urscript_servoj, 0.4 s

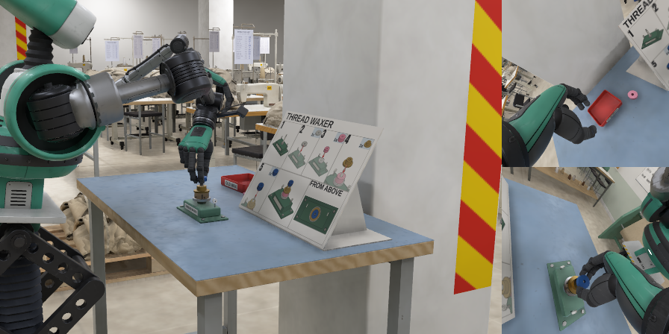R joints 113 0 -114 68 -56 110 17, 445 -7 100, 1 0 -100, -70 -72 -1, 19, tips 16 30 124, 24 65 125, 6 64 124, -10 40 59, -21 40 53. L joints 81 47 -43 92 65 -89 17, 595 244 250, -1 -1 -100, -97 25 0, 42, tips 15 -18 124, 24 -75 125, 6 -75 125, -10 -40 66, -21 -39 60. Torso joints 238. Base. Camera -177 -1518 438, 45 88 -19, 89 -45 1
servoj([1.9716, -0.0065, -1.9873, 1.1933, -0.9756, 1.9172, 0.2935]) # right
rq_move(204) # right
set_thumb([0.016, 0.030, 0.124]) # right
set_index([0.024, 0.065, 0.125]) # right
set_middle([0.006, 0.064, 0.124]) # right
set_ring([-0.010, 0.040, 0.059]) # right
set_little([-0.021, 0.040, 0.053]) # right
servoj([1.4132, 0.8246, -0.7469, 1.5976, 1.1391, -1.5617, 0.3053]) # left
rq_move(145) # left
set_thumb([0.015, -0.018, 0.124]) # left
set_index([0.024, -0.075, 0.125]) # left
set_middle([0.006, -0.075, 0.125]) # left
set_ring([-0.010, -0.040, 0.066]) # left
set_little([-0.021, -0.039, 0.060]) # left
set_torso([0.238])
set_base([0.000, 0.000, 0.0000])

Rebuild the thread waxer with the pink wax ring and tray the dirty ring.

servoj([2.1033, 0.0377, -1.9925, 1.5748, -1.3602, 1.8083, -0.3243]) # right
rq_move(243) # right
set_thumb([0.015, 0.044, 0.120]) # right
set_index([0.023, 0.058, 0.123]) # right
set_middle([0.006, 0.058, 0.122]) # right
set_ring([-0.010, 0.041, 0.057]) # right
set_little([-0.021, 0.041, 0.051]) # right
servoj([1.4214, 0.8237, -0.7446, 1.5979, 1.1410, -1.5683, 0.3061]) # left
rq_move(144) # left
set_index([0.024, -0.075, 0.126]) # left
set_torso([0.235])
set_base([0.000, 0.000, 0.0002])
